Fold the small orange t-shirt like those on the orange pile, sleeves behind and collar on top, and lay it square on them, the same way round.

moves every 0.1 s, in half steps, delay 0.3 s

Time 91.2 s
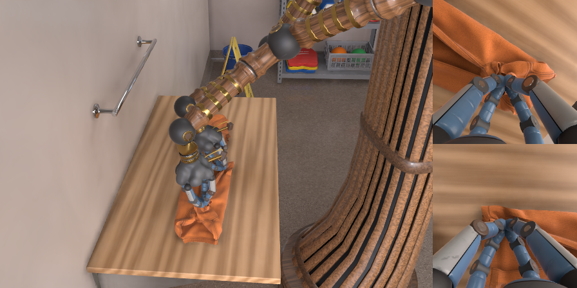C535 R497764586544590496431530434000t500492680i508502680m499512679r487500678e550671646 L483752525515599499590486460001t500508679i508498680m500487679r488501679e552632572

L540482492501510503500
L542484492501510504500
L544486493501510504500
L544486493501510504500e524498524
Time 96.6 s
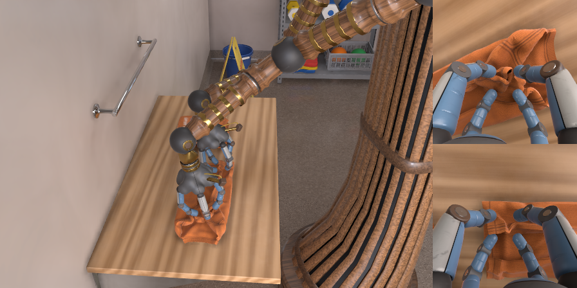C535 R497763587524597498426516435050t500466679i534500679m500535679r465500679e564677649 L482761523519598499522494403051t500535679i535500679m500465679r465500679e553641563

hold
R503494499499496502500 L503500497
R503488499499492502500 L502500494501500503500
R504484499499488504500 L502500494500498506500
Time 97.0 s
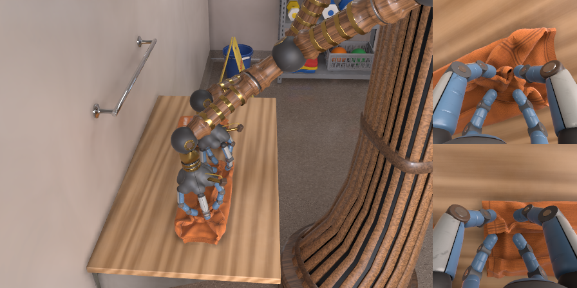C535 R496763587522597498426516435050t500466679i534500679m500535679r465500679e565678649 L482760523518598499522495403051t500535679i535500679m500465679r465500679e553641564

R502480501498486506500 L502502494500498506500
R501476503498482508500 L502504494500498506500
R499474502498478508500 L500504492500498508500
R497474501497474510500e493494521 L499504491501498511500
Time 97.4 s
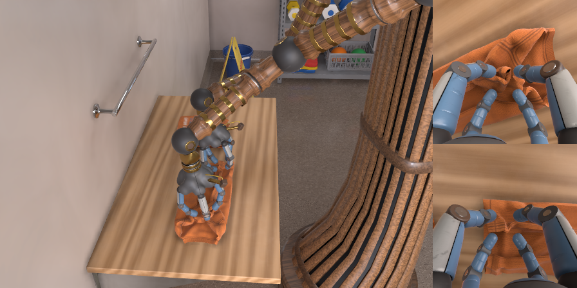C535 R496761587520598498430513430050t500466679i534500679m500535679r465500679e566678650 L482761522515599499523495403051t500535679i535500679m500465679r465500679e554641564

R496474501497472510500 L498502493501498511500
R495476503497472510500 L497500495501496509500
R493480502498470508500 L496500499500496506500
R486482504498470506500 L494500498501498504500
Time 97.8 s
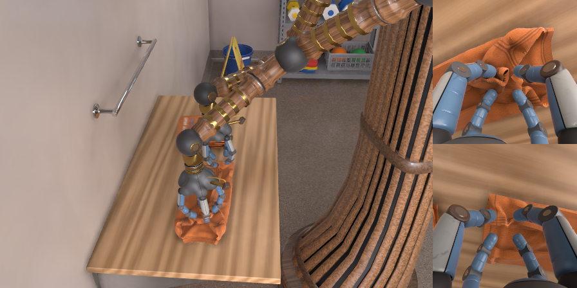C535 R495755588513599499445506417050t500466679i534500679m500535679r465500679e567678655 L481762520508600499525497403051t500535679i535500679m500465679r465500679e556642566

R480484502498470506500 L494500500501500504500
R475484505498470506500 L492500500501498504500
R474484504498468506500 L491498501
R470484507500468506500 L491498501499498502500
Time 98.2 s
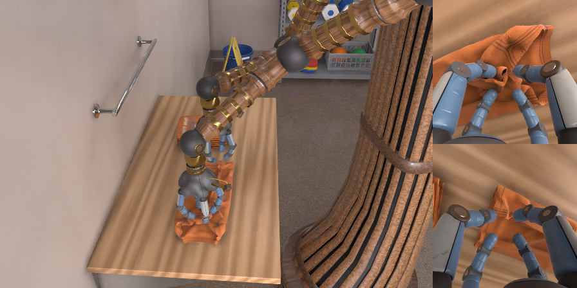C535 R492751589508600500463503407050t500466679i534500679m500535679r465500679e563675659 L480762520505600500527499404051t500535679i535500679m500465679r465500679e556643566

R470486507500470506500 L492498500499498504500
R471490506498470506500 L492500500501498504500
R471492506498470506500 L492498500
R471494506499470504500 L492498500501498503500
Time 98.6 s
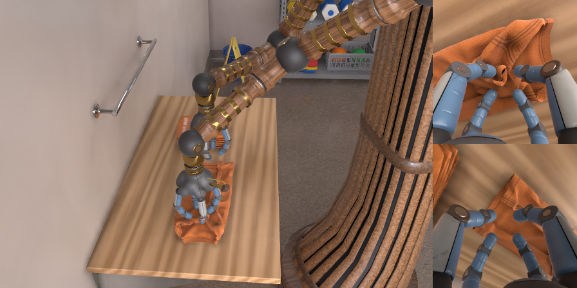C535 R485748590504600501486501401050t500466679i534500679m500535679r465500679e556671663 L477763521503600500528499404051t500535679i535500679m500465679r465500679e556643566

R472496504499468502500 L491498501
R471498506499468502500 L491498501499498502500e487494489
R472498504499470502500 L489498501
R472498504497470501500 L491498501
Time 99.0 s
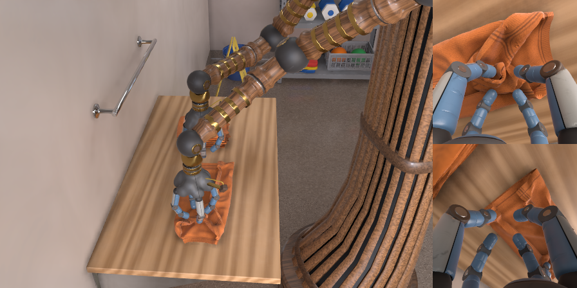C535 R477747592501600500513500401050t500466679i534500679m500535679r465500679e549666666 L474763521501600500530500404051t500535679i535500679m500465679r465500679e555642565

R472498504500468500500 L493498502500498500500
R474496504500468500500 L492496500
R472496504499470502500 L491496501500498500500
R474498504499474502500e466474500 L493498502
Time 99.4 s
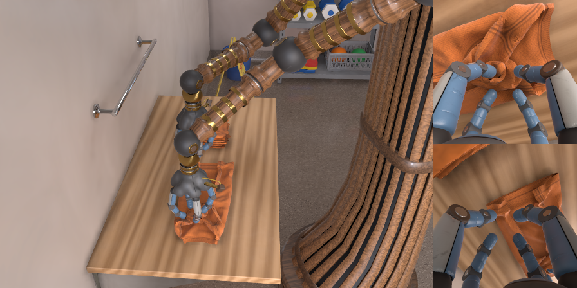C535 R471747593501600500536500407050t500466679i534500679m500535679r465500679e542661667 L472763522501600500531500405051t500535679i535500679m500465679r465500679e553641564

R479498502500476500500 L493498502502498501500
R482498503500478500500 L496496501
R485496500497482501500 L496496501
R489496501499488502500
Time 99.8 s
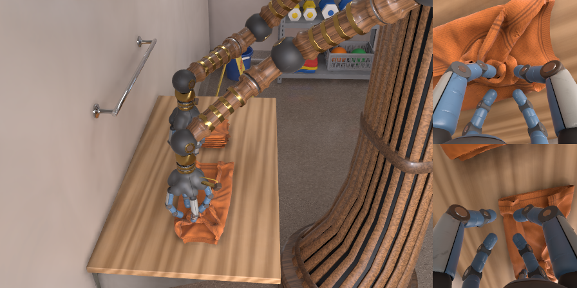C535 R465747594500600500553500415050t500466679i534500679m500535679r465500679e535656667 L470762522501600500532499405051t500535679i535500679m500465679r465500679e552641562

R494498500500492500500 L500498500
R498498499500496500500
hold
hold
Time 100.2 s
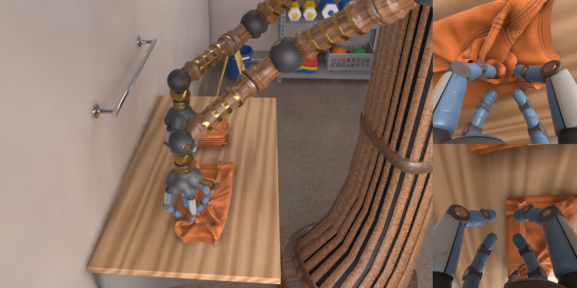C535 R461747594500600500563500423050t500466679i534500679m500535679r465500679e533653667 L468762523501600500532500405051t500535679i535500679m500465679r465500679e551641561

R503498499
hold
L498496499
L494494498
L490492499
L487488500
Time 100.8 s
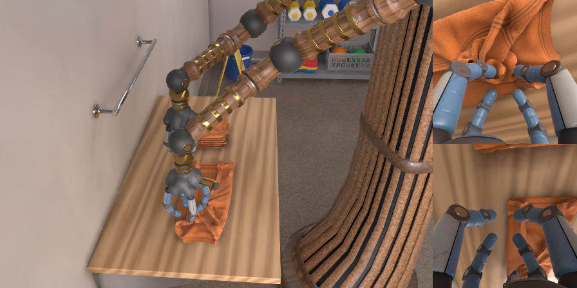C535 R461747594500600500564500423050t500466679i534500679m500535679r465500679e533653667 L468762523501600500532500405051t500535679i535500679m500465679r465500679e551640561

L485484502499498502500
L483482501
L482478503500496500500
L484474503500494500500
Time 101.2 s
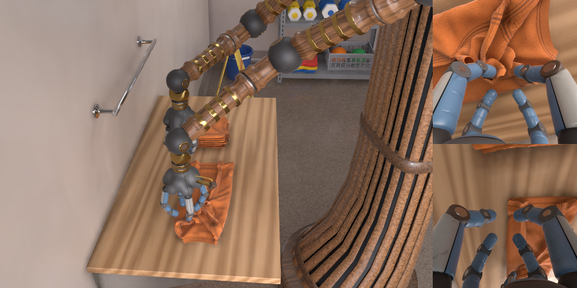C535 R461747594500600500564500423050t500466679i534500679m500535679r465500679e533653667 L465760523500600500533500406051t500535679i535500679m500465679r465500679e549639560

L492472504500492500500e485482500
L501472504500490500500e491482510
L508468507500490500500
L515466507500490500500
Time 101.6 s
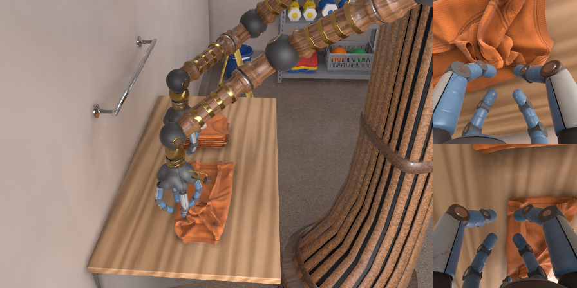C535 R461747594500600500564500423050t500466679i534500679m500535679r465500679e533653667 L461756524500600500536500407051t500535679i535500679m500465679r465500679e547636560

L516468509500488500500
L518470508500488500500
L518476508501488498500
L520482509501490498500
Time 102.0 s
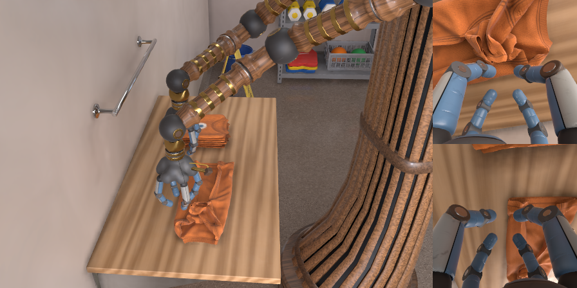C535 R461747594500600500564500423050t500466679i534500679m500535679r465500679e533654667 L463748526500600500545500411051t500535679i535500679m500465679r465500679e549633567

L522486509500490500500
L522486509500490500500
L524488510500492500500e505490516
L526488510500492500500
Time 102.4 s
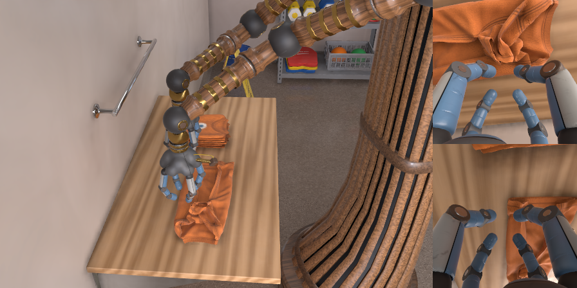C535 R461747594500600500564500423050t500466679i534500679m500535679r465500679e533654667 L466745528500600500551500414051t500535679i535500679m500465679r465500679e552632573

L531490510501490498500
L533492508499490497500
L533494508498492499500
L532496510500492500500
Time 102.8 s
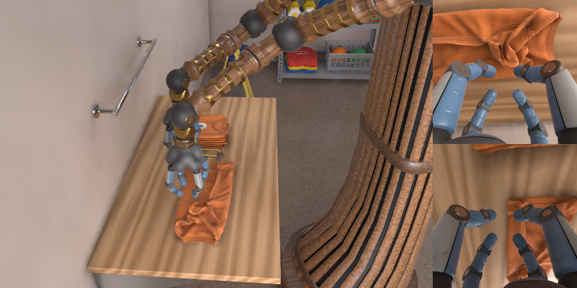C535 R461747594500600500564500423050t500466679i534500679m500535679r465500679e533654667 L471742530500600500557501418051t500535679i535500679m500465679r465500679e555630579

L529496507500494500500
L523496505501496498500
L518498503501496498500e501494504
L514498502500496500500e497494501
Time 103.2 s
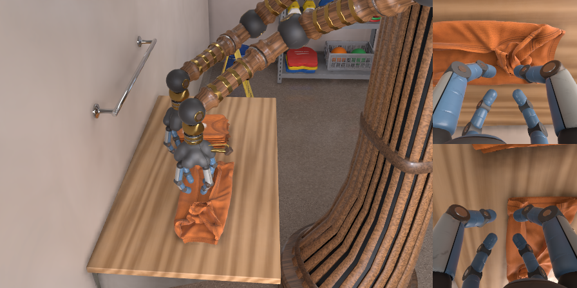C535 R461747594500600500564500423050t500466679i534500679m500535679r465500679e533654667 L478741532500600500562500422051t500535679i535500679m500465679r465500679e561630584

hold
L504498499
hold
hold
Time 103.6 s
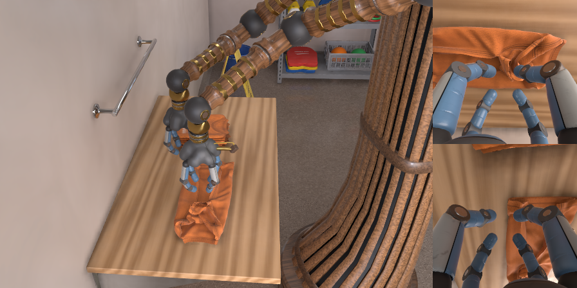C535 R461747594500600500564500423050t500466679i534500679m500535679r465500679e533653667 L481741534500600500564500424051t500535679i535500679m500465679r465500679e562629586

L502500494500506500500t500496500i497500500m500502500r502500500
L501504490500512500500t500491500i491500500m500508500r508500500
L501508484500518500500t500489500i489500500m500512500r511500500
L500510481502524501500t500494499i494500499m500507500r506500500
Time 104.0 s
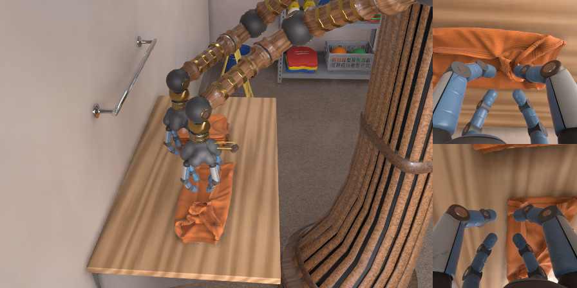C535 R461747594500600500564500423050t500466679i534500679m500535679r465500679e533653667 L481741533500600500562500422047t500533679i533500679m500466679r466500679e562629585

L500516479502530501500t500496500i495500500m500506500r505500500
L500518479500532500500t500497498i495500498m500503498r503500498e491520476
L500520479500530500500t500493497i490500496m500508496r509500496
L500522481499530502500t500499500i498500500m500502500r501500500
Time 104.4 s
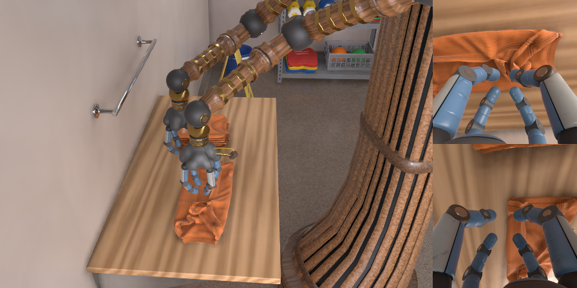C535 R461747594500600500564500423050t500466679i534500679m500535679r465500679e533653667 L481744530500600500548500412030t500524679i525500679m500475679r474500679e562633582

L501522484499532502500t500498499i496500498m500505498r504500498
R503498499 L500524485502532501500t500495498i493500496m500508496r508500496
L499526489502530501500t500503502i504500502m500497502r498500502e494520473
L502530488499530502500e495520475
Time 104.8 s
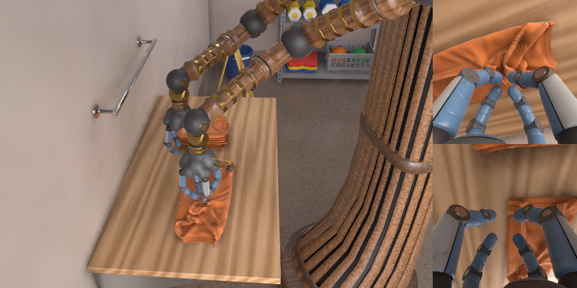C535 R461747594500600500564500423050t500466679i534500679m500535679r465500679e533653667 L480749526501600500526500403021t500520677i519500677m500480677r479500677e562638578

L500530492499530502500t500505502
L502528492500526500500
L504524495502520501500i501500500
L503516497501514503500
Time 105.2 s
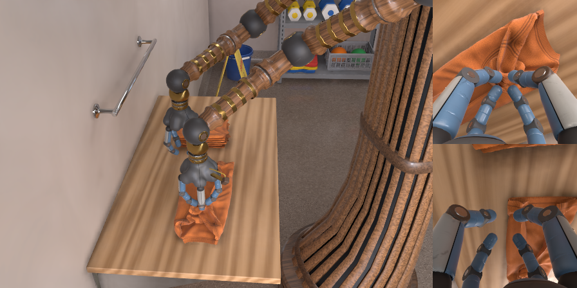C535 R461747594500600500564500423050t500466679i534500679m500535679r465500679e533654667 L480757524501600500500500400026t500523679i522500679m500478679r478500679e562643573

L503508497499508502500
hold
hold
hold
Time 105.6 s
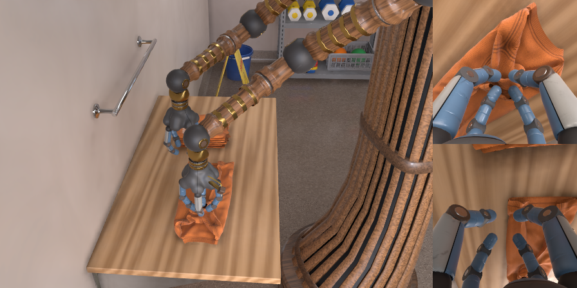C535 R461747594500600500564500423050t500466679i534500679m500535679r465500679e533654667 L480760523500600500491500400026t500523679i523500679m500477679r478500679e563646570

L501502498
L501506498
L503508499
L503506499
L503506499
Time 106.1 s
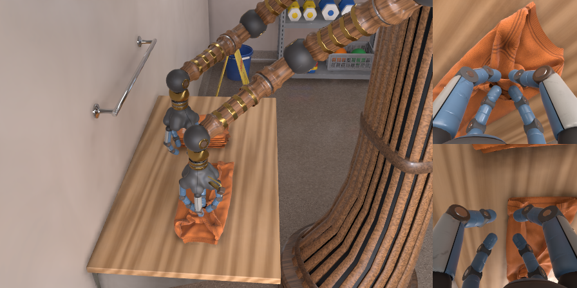C535 R461747594500600500564500423050t500466679i534500679m500535679r465500679e533654667 L479761523500600500491500400026t500523679i523500679m500477679r478500679e563646570

L503508499
L504508499
L504508499
L503508499
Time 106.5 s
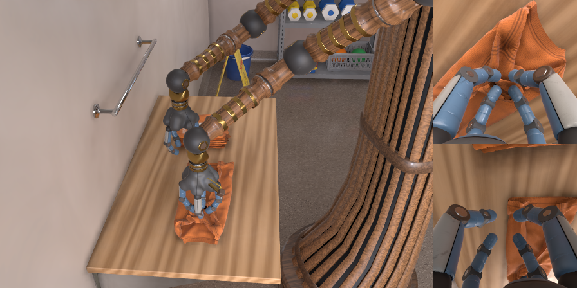C535 R461747594500600500564500423050t500466679i534500679m500535679r465500679e533654667 L479762523500600500491500400026t500523679i523500679m500477679r478500679e562647569

L503508499
L503506499
L503506499
L503508499
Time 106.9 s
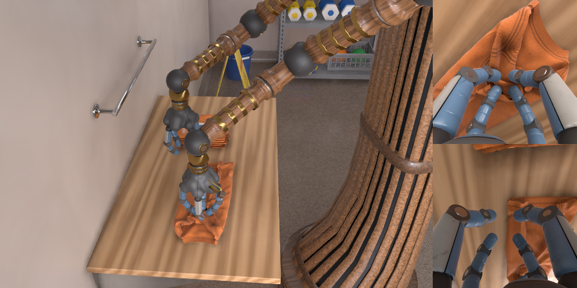C535 R461747594500600500564500423050t500466679i534500679m500535679r465500679e533654667 L480765523500600500491500400026t500523679i523500679m500477679r478500679e563648568

L503508499e487496489
Le488496490
hold
hold
